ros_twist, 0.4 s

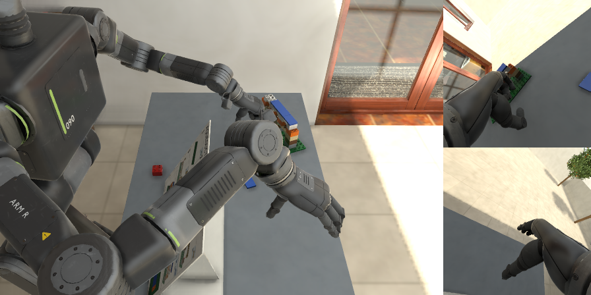R 567 -146 1095, 0 0 -100, 100 0 0, 96, tips 15 -12 123, 21 106 124, 4 106 125, -13 107 122, -28 104 102. L 437 390 855, 4 1 -100, -98 -17 -4, 30, tips 16 -16 107, 16 -77 108, 6 -44 74, -10 -40 66, -21 -39 60. Base. Camera 478 -599 1688, -11 72 -69, 99 15 0

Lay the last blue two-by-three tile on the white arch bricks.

right_twist: {linear: {x: -0.001, y: 0.001, z: 0.001}, angular: {x: 0.00, y: 0.00, z: 0.00}}
right_gripper: {position: 0.096}
right_thumb: {thumb_x: 0.000, thumb_y: 0.000, thumb_z: 0.000}
right_index: {index_x: 0.000, index_y: 0.000, index_z: 0.000}
right_middle: {middle_x: 0.000, middle_y: 0.000, middle_z: 0.000}
right_ring: {ring_x: 0.000, ring_y: 0.000, ring_z: 0.000}
right_little: {little_x: 0.000, little_y: 0.000, little_z: 0.000}
left_twist: {linear: {x: -0.002, y: -0.074, z: -0.023}, angular: {x: 0.00, y: 0.02, z: -1.15}}
left_gripper: {position: 0.030}
left_thumb: {thumb_x: 0.000, thumb_y: 0.000, thumb_z: 0.000}
left_index: {index_x: 0.000, index_y: 0.000, index_z: 0.000}
left_middle: {middle_x: 0.000, middle_y: 0.000, middle_z: 0.000}
left_ring: {ring_x: 0.000, ring_y: 0.000, ring_z: 0.000}
left_little: {little_x: 0.000, little_y: 0.000, little_z: 0.000}
cmd_vel: {linear: {x: 0.000, y: 0.000}, angular: {z: 0.000}}
